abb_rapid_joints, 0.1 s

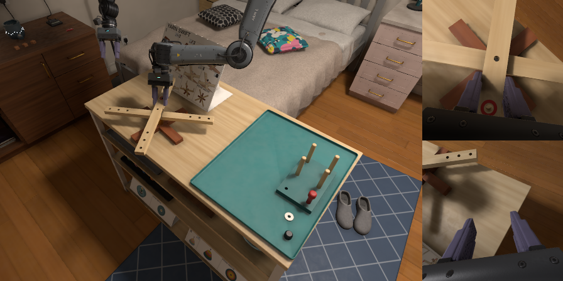R joints 38 88 -85 117 -11 -6 -116, 386 -362 186, 49 37 -79, 60 -80 0, 56. L joints 26 5 -63 84 -57 -95 -31, 409 -4 104, 42 26 -87, 53 -85 0, 35. Torso joints 590. Base. Camera 948 739 825, -52 -44 -74, -64 76 0
T_ROB_R: MoveAbsJ [38.1,88.2,-84.9,116.7,-10.7,-6.3,-115.5], vmax, fine, tool0;
T_ROB_R: g_MoveTo 56.5;
T_ROB_L: MoveAbsJ [26.3,5.3,-63.4,83.6,-57.0,-95.1,-31.3], vmax, fine, tool0;
T_ROB_L: g_MoveTo 35.3;
Set_torso [589.7];
Set_base [0.0,0.0,0.0];

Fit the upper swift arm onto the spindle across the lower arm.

T_ROB_L: MoveAbsJ [27.2,5.2,-64.9,82.5,-56.4,-94.1,-30.7], vmax, fine, tool0;
T_ROB_L: g_MoveTo 25.4;
Set_base [0.0,-0.2,0.0];
